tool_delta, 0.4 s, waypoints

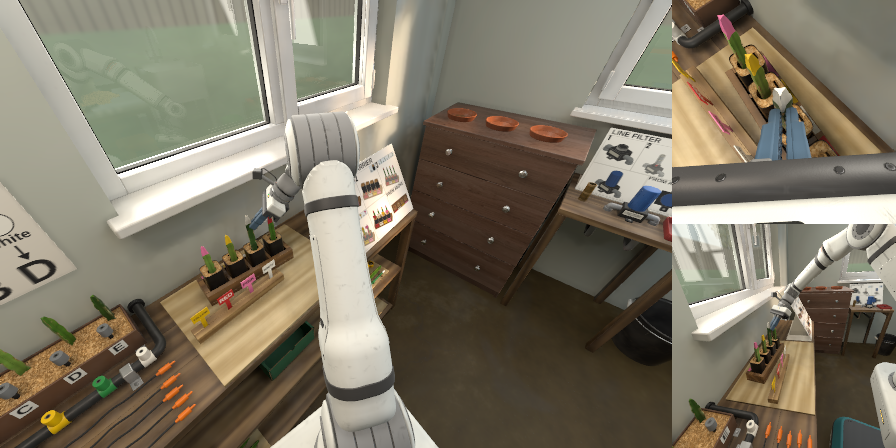R -246 527 641, -68 72 -15, -21 0 98, 4. Camera 730, 0 64 77, 100 0 0

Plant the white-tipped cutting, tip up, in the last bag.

R477501524500500500512
